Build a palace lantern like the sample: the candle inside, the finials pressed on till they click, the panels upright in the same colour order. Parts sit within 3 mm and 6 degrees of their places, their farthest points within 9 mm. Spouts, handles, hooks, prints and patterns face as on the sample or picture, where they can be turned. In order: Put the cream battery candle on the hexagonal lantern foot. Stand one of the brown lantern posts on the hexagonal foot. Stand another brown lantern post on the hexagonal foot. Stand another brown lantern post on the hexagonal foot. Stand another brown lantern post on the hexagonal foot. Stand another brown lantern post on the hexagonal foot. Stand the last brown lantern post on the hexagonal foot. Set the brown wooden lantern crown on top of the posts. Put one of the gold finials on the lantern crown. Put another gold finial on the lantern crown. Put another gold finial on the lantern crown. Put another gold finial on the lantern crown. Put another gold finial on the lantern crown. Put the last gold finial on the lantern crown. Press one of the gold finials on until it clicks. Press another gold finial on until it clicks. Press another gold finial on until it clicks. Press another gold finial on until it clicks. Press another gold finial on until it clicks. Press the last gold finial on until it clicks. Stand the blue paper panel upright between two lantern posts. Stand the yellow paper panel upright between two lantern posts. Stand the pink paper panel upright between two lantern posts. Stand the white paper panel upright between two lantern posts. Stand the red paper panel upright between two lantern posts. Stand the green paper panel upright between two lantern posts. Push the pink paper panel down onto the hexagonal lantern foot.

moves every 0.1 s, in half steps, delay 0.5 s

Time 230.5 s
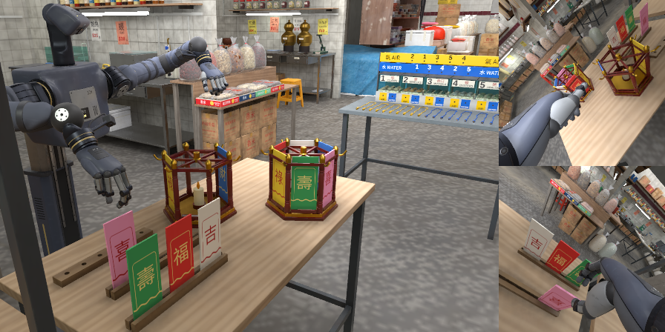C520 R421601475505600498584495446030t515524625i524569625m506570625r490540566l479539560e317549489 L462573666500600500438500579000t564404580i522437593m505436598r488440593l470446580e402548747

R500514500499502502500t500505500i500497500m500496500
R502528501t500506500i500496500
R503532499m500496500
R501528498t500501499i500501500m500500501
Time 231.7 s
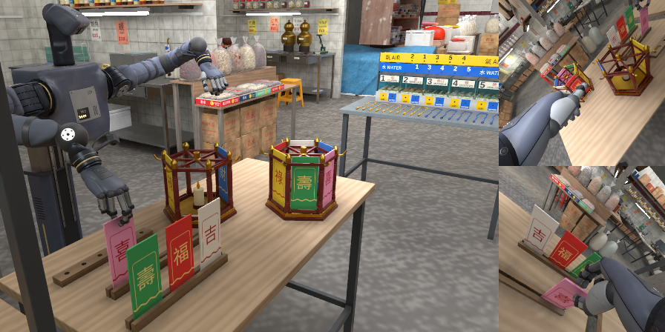C520 R421612475504600497583495445018t515531624i524564625m506564625r490540566l479539559e319551488 L462573666500600500438500579000t564404580i522437593m505436598r488440593l470446580e403548747

Rt500503500i500496500m500495500
Rt500505500i500495500m500495500
Ri500496500m500496500
Rt500504500i500495500m500495500
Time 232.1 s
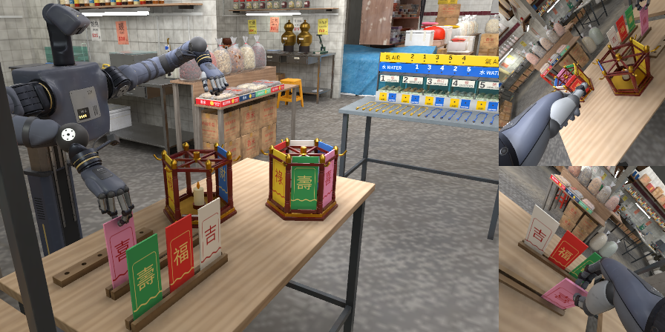C520 R422612475504600497583495445015t515532624i524562625m506562625r490540566l479539560e319552488 L462573666500600500438500579000t564404580i522437593m505436598r488440593l470446580e403548747

Rt500504500i500495500m500495500
Rt500499500i500495500m499500500
Rt500504499i500499499m500499499
Rt501511496i499497498m499496497r500500498l500500498
